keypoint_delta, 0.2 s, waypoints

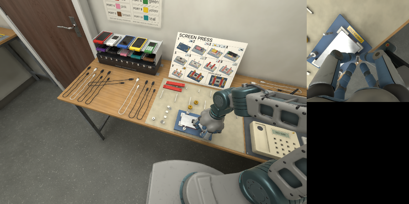R 256 630 290, -1 100 0, -32 0 -95, 22, tips 0 -20 157, 21 0 158, 0 21 157, -21 0 157. Base. Camera 690, 0 80 60, 100 0 0

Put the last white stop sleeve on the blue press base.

R486480505503501510497501491t500495500i505500500m500505500r495500501 B500500500
